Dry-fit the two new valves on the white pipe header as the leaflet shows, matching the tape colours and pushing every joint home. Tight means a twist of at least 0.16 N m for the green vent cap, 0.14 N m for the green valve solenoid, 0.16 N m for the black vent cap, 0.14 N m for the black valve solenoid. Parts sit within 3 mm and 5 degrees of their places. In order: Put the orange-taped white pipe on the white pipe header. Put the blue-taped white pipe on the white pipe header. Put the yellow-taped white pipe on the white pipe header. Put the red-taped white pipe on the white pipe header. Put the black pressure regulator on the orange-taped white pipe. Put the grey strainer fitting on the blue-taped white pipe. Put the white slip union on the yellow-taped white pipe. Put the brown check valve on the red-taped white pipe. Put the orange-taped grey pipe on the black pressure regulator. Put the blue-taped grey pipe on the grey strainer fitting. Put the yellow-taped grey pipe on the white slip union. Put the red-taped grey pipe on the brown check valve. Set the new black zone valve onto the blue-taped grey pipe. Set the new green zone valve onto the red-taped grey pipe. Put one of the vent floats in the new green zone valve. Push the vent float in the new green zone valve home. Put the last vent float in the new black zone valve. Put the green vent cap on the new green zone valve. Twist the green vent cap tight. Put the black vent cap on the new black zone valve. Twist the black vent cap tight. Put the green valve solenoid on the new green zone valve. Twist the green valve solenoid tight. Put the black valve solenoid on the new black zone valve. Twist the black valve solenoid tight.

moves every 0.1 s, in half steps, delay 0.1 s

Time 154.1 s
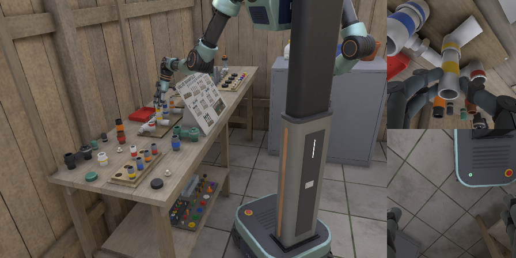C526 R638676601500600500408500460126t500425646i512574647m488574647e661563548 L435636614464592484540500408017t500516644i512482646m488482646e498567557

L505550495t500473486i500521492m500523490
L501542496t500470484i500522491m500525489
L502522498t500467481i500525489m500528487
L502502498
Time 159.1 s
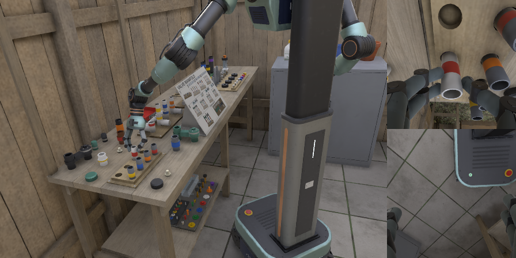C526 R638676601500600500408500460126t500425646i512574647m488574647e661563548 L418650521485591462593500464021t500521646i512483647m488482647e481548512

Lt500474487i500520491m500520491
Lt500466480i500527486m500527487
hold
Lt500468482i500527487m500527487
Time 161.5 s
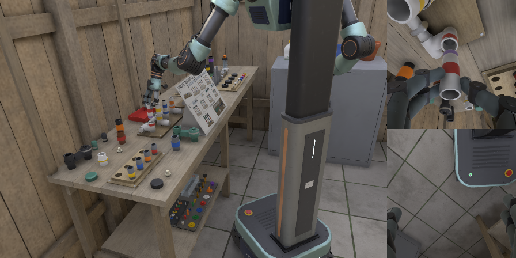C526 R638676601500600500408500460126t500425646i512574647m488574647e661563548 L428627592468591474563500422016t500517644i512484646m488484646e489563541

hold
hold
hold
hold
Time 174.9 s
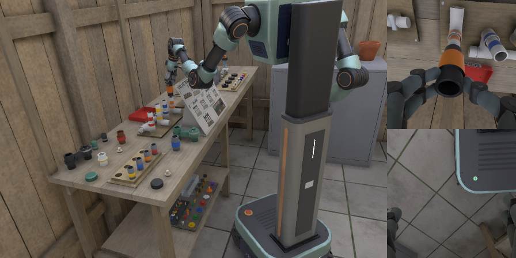C526 R638708601500600500408500460126t500425646i512574647m488574647e661595548 L449616652472594517464506407024t500519644i512478647m488479646e497592577

L502516498
L502524498
L502532498
L502538498
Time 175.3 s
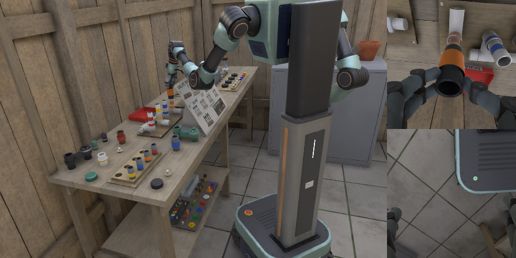C526 R638708601500600500408500460126t500425646i512574647m488574647e661595548 L449620653472594517464506407024t500519644i512478647m488479646e498593576

L502542498
L501548496
L501550496t500468482i500528488m500528488
L499544496
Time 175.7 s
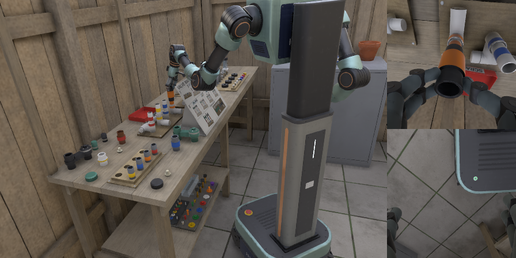C526 R639708601499600500408500460126t500425646i512574647m488574647e661595548 L450623653470593519464508407024t500519644i512478646m488479646e499594574

L500524498
L500502498
L500494498
L500492498
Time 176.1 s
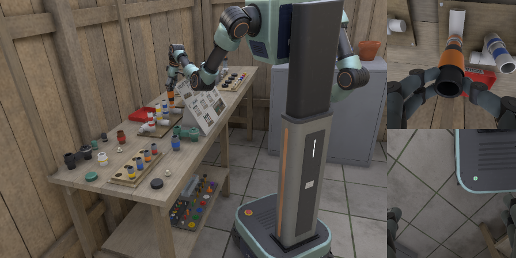C526 R638708601500600500408500460126t500425646i512574647m488574647e661595548 L450623652472594518464507407024t500519643i512478646m488478646e499594574

L502490498
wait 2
L502494500t500475489i500522492m500522492
Lt500491497i500508498m500508498
Lt500501500i500499500m500499500
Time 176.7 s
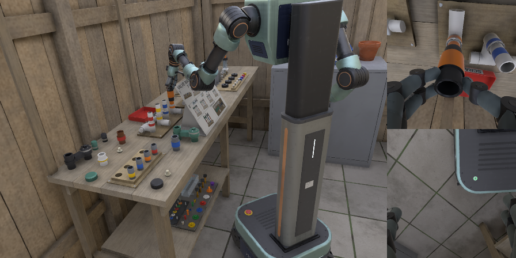C526 R638708601500600500408500460126t500425646i512574647m488574647e661595548 L450623652472594517464506407024t500519644i512478646m488478646e499594575

L500492498t500502500i500498500m500498500
L502476498t500502500i500497500m500497500
L502460498t500503500i500496500m500496500
L502452498t500513501i500489500m500489500
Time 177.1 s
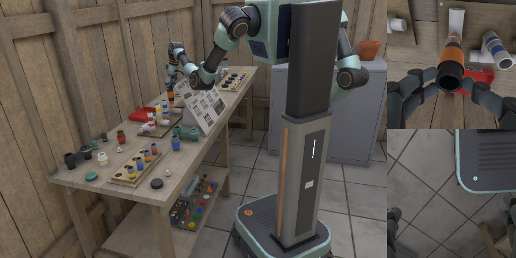C526 R638708601500600500408500460126t500425646i512574647m488574647e661595548 L449620653471594517464506407030t500522644i512475647m488475647e498593575

L502454498t500513501
L502470498i500493500
L502488498
Lm500499500
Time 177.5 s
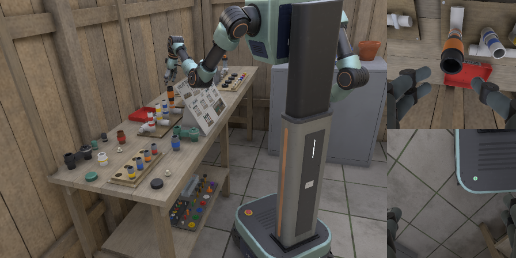C526 R638708601500600500408500460126t500425646i512574647m488574647e661595548 L450612652472594517464506407052t500535645i512466647m488466647e496591577

hold
B500500501
B496506510
B489515526
B480526544
B474533557
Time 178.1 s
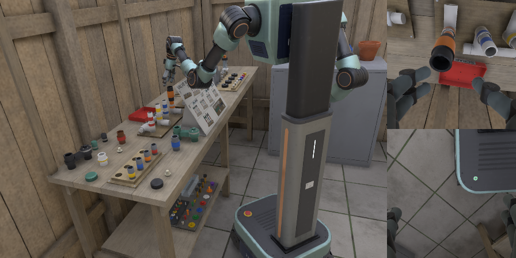C526 R635709601499600499410499457126t500425646i512574647m488574647e660595548 L446612646471594515468505406053t500535645i512466647m488465647e494591571

B471537564
B472535562
B477529552
B483521538
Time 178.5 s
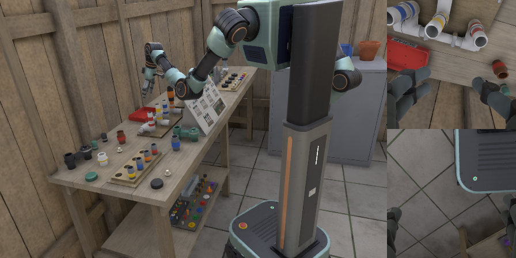C526 R617708589500600500418500442126t500425646i512574647m488574647e651595542 L421613599469594511485507401053t500535645i512466647m488465647e484591536

B492511521
hold
hold
hold
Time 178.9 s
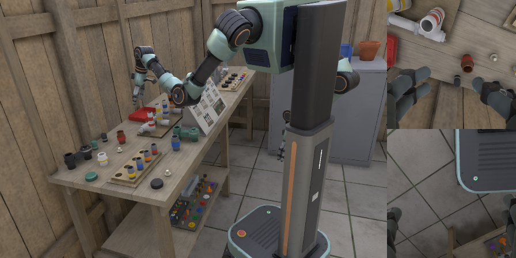C526 R611708584500600500423500436126t500425646i512574647m488574647e648595540 L416612580468594509492507401053t500535645i512466647m488465647e482591522

hold
hold
hold
hold
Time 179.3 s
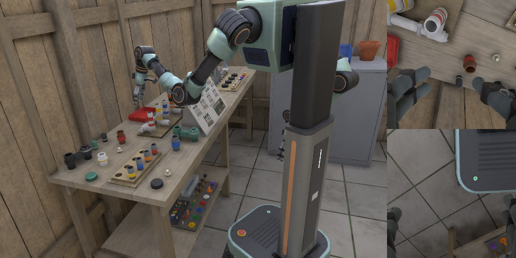C526 R611708585500600500423500436126t500425646i512574647m488574647e648595540 L416612582468594508492506401053t500535645i512466647m488465647e481591522

hold
hold
hold
L512490490500502500500
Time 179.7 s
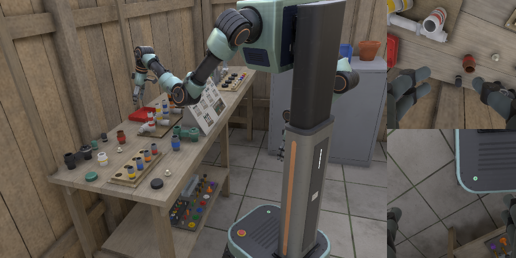C526 R611708585500600500423500436126t500425646i512574647m488574647e648595540 L415613582468594508492506401053t500535645i512466647m488465647e481591522

L525488477500506500500
L548506460498514498500
L568530447497520495500
L578544438497524495500
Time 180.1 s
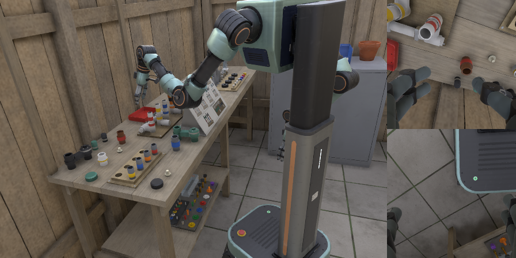C526 R611708585500600500423500436126t500425646i512574647m488574647e648595540 L420612577469595510487506401053t500535645i512466647m488465647e483594517

L580548437497528495500
L580552435495530493500
L578552436493530493500
L578552438495530495500
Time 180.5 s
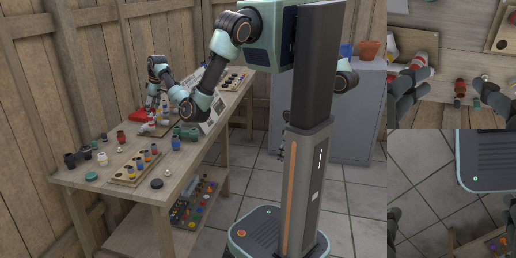C526 R611708585500600500423500436126t500425646i512574647m488574647e648595540 L437623564474596512468503405053t500535645i512466647m488465647e490600496

L580550439495530495500
L577548440495526495500
L575548442495524495500
L557538456496516497500
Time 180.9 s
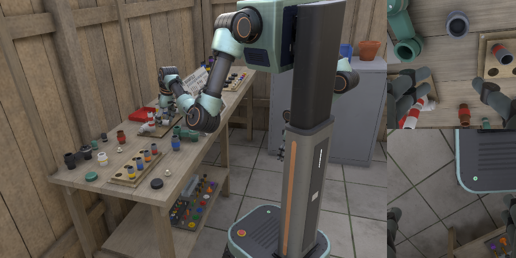C526 R611708585500600500423500436126t500425646i512574647m488574647e648595540 L453634550480597513448501414053t500535645i512466647m488465647e498599474

L538524471498510498500
L518510486
L507504495
hold
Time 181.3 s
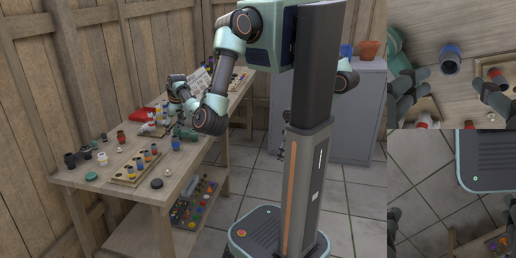C526 R611708585500600500423500436126t500425646i512574647m488574647e648595540 L462640543482598513441500419053t500535645i512466647m488465647e503596464

hold
hold
hold
L500522502t500495501i500505500m500505500
L500544502
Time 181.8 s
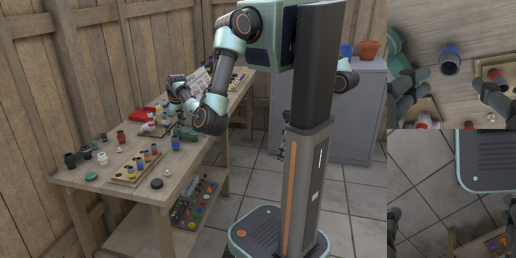C526 R611708585500600500423500436126t500425646i512574647m488574647e648595540 L462640543483598513441500419053t500535645i512466647m488465647e503596464

L502550500t500495500i500505500m500505500
L502538500500500502500t500494500i500506500m500505500
L502526500t500494500i500506500m500505500
L502514500i500506500m500506500
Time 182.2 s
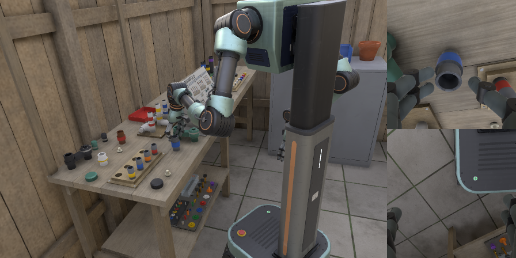C526 R611708585500600500423500436126t500425646i512574647m488574647e648595540 L461649543482598513441500419042t500530646i512471647m488470647e509599466

L500506500t500494500i500506500m500506500
Lt500494500i500506500m500506500
Lt500494500i500506500m500506500
Lt500498499i500502499m500501499
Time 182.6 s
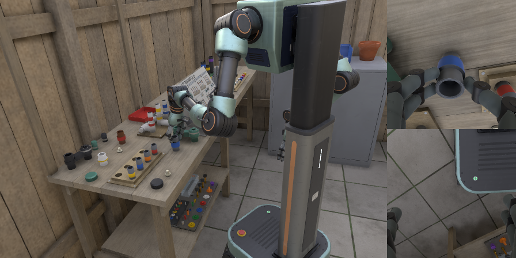C526 R611708585500600500423500436126t500425646i512574647m488574647e648595540 L461651543482598513441500419030t500523646i512477647m488476647e510600467

Lt500485494i500511496m500511496
Lt500472486i500521491m500521491
Lt500464480i500529487m500528488
Lt500466481m500528488
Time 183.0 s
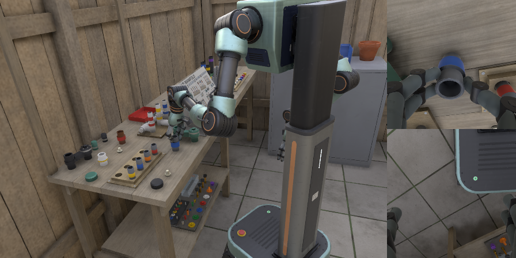C526 R611708585500600500423500436126t500425646i512574647m488574647e648595540 L461651543482598513441500419026t500521645i512478647m488478646e510600467

Lt500467482m500529488
hold
L502496500
L502480500
L500460502
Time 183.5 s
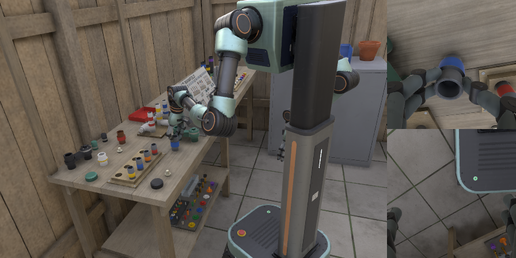C526 R611708585500600500423500436126t500425646i512574647m488574647e648595540 L461651543482598513441500419024t500520644i512480646m488478646e510600467

L495430507500502500500
L487410518500504500500
L474410539500506500500
L461420559500506500500
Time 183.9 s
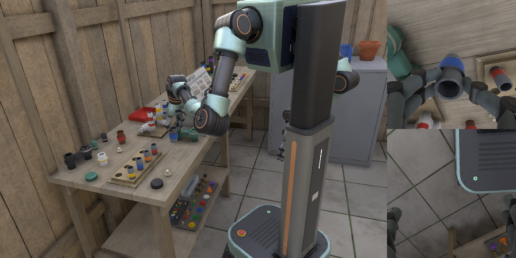C526 R611708585500600500423500436126t500425646i512574647m488574647e648595540 L460638545482597513440500420024t500520644i512480646m488478646e502597466

L452436578498508500500
L447452587498508500500
L448464592500508500500
L450470592500510500500
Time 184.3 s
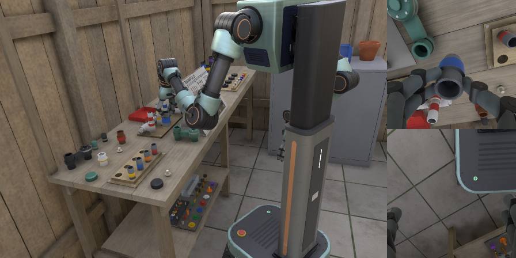C526 R611708585500600500423500436126t500425646i512574647m488574647e648595540 L451624560483598514436500423024t500520644i512480646m488478646e495602490

L454472596500510500500
L459470599502508502500
L471470601502508502500
L479470604500510502500
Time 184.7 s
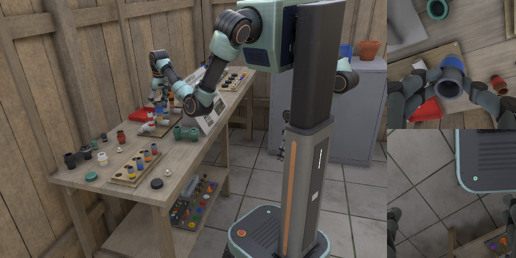C526 R611708585500600500423500436126t500425646i512574647m488574647e648595540 L441619581485598515431500427024t500520644i512480646m488478646e493600517

L489472604500510500500
L495472604502508500500
L501472605502508502500
L507472606502508502500
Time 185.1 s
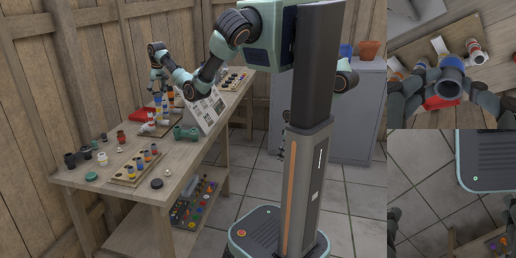C526 R611708585500600500423500436126t500425646i512574647m488574647e648595540 L439613604486598516426500432024t500520644i512480646m488478646e492590539

L509476606502506500500
L508484598502506500500
L506502570
L504516539t500468483m500530487
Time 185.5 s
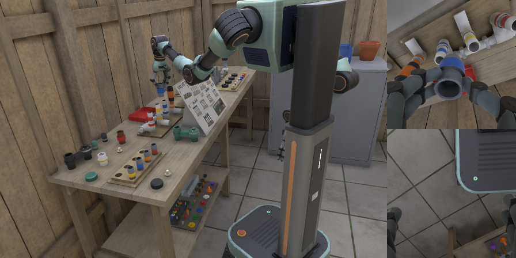C526 R611708585500600500423500436126t500425646i512574647m488574647e648595540 L440609626487598516423500436024t500520644i512480646m488478646e493576555

L502514512
L502504502
hold
L503498496500502500500
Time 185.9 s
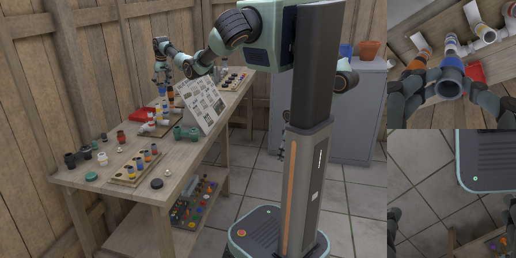C526 R611708585500600500423500436126t500425646i512574647m488574647e648595540 L441611632486598517423500437024t500520644i512480646m488478646e493573558

L501498496
hold
L500500498
L500508498499498492500
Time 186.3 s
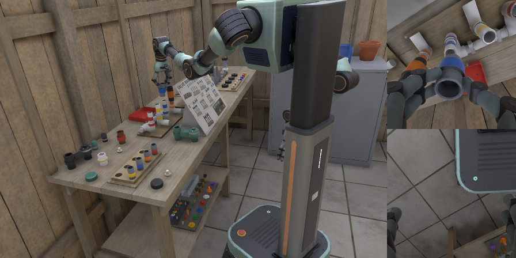C526 R611708585500600500423500436126t500425646i512574647m488574647e648595540 L441612631487598517422500438024t500520644i512480646m488478646e493573558

L501518496498498484500
L501520496500500486500
L500518498
L502514498
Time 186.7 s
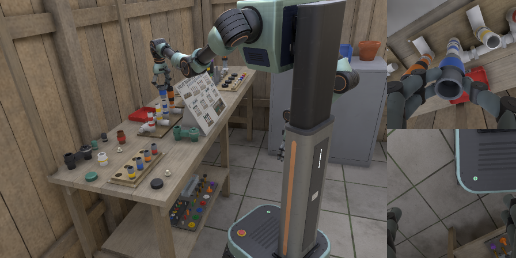C526 R611708585500600500423500436126t500425646i512574647m488574647e648595540 L441615631494599516423506437024t500520644i512480646m488478646e490571558

L502512498
L502516498
L500524498
L500532498
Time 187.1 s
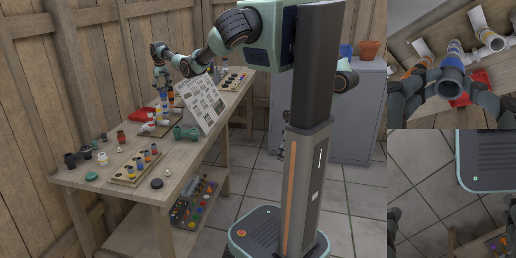C526 R611708585500600500423500436126t500425646i512574647m488574647e648595540 L441619631495599516423506437024t500520644i512480646m488478646e490571558

L502536498
L502544498
L501548496
L501550496498500500500t500467482i500527489m500528488
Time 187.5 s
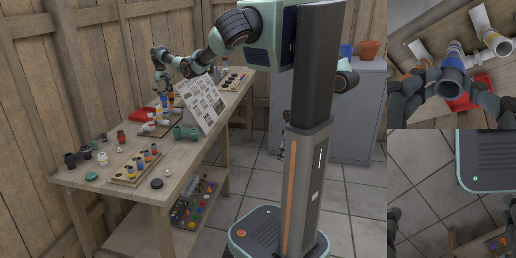C526 R611708585500600500423500436126t500425646i512574647m488574647e648595540 L441624632494598517422507437024t500520644i512480646m488478646e490572557

L498546498
L498526498
L500504498
L500496498
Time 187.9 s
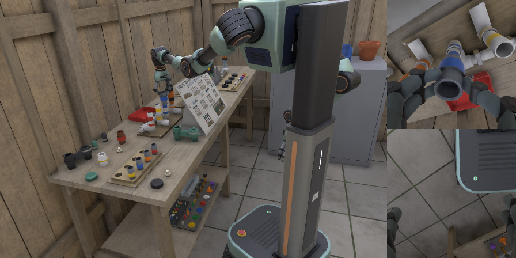C526 R611708584499600500423500436126t500425646i512574647m488574647e648595540 L441624631494598518422507437024t500519644i512479645m488477646e490571557

L500492498
hold
hold
hold
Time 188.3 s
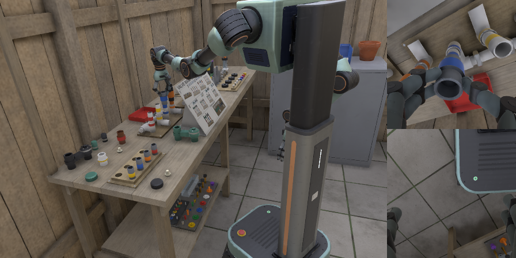C526 R611708585500600500423500436126t500425646i512574647m488574647e648595540 L441624631495599516422506437024t500519644i512480646m488477646e490572557

hold
Lt500483493i500514495m500515495
L500496498t500501500i500501500m500501500
Lt500502500i500499500m500499500
L500492498t500502500i500498500m500498500
L500480498t500503500i500497500m500497500
L497466493500498500500t500508500i500492499m500493499
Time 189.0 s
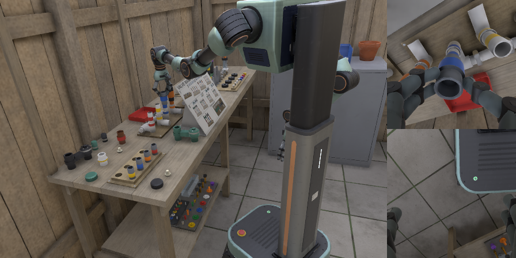C526 R611708585500600500423500436126t500425646i512574647m488574647e648595540 L441623631495599516422506437029t500522644i512477647m488475647e490572557

L488456472500496500500t500513501i500487500m500489500
L474458444502494502500i500487499m500492500
L463482420502492502500i500493500
L453508404501490504500i500499500
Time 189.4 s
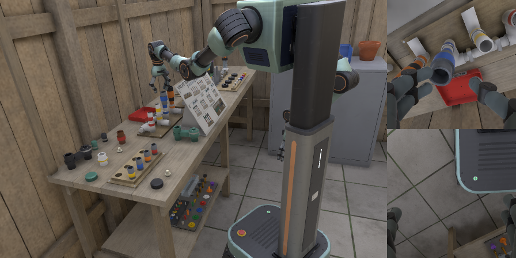C526 R611708585500600500423500436126t500425646i512574647m488574647e648595540 L438615626493598517424506435050t500533645i512466647m488466647e489574554

L448522398503488505500
L450524398503488505500
L452522400503488507500
L451522402503486507500
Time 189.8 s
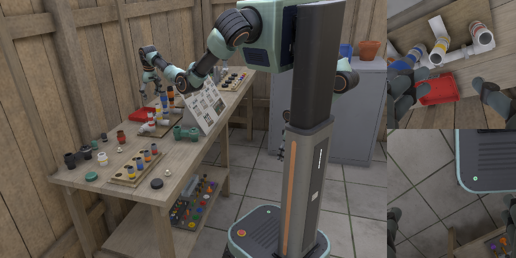C526 R611708585500600500423500436126t500425646i512574647m488574647e648595540 L427619606489598518429505429054t500535645i512465646m488465647e484585539

L451522402503484507500
L451522402503486507500
L450522400503486507500
L451522402503484507500
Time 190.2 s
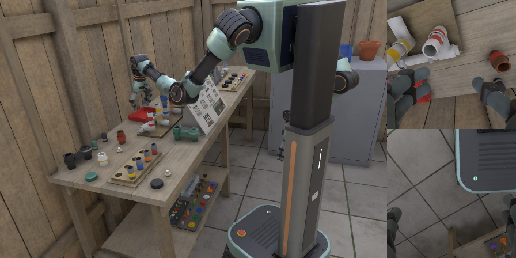C526 R611708585500600500423500436126t500425646i512574647m488574647e648595540 L415624585482596519437504422054t500535645i512465646m488465647e479590519

L451522402503484508500
L452522400503484508500
L451522402501484508500
L451522404501486506500
